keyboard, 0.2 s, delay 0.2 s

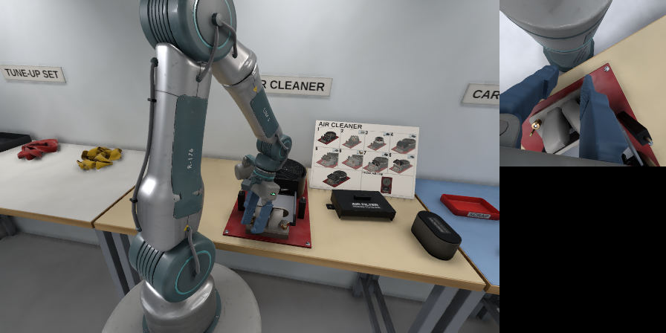R 3 466 557, -28 94 -19, -56 0 83, 40. Base. Camera 536, 1 45 89, 100 -2 0

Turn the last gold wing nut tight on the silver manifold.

> d3 w11
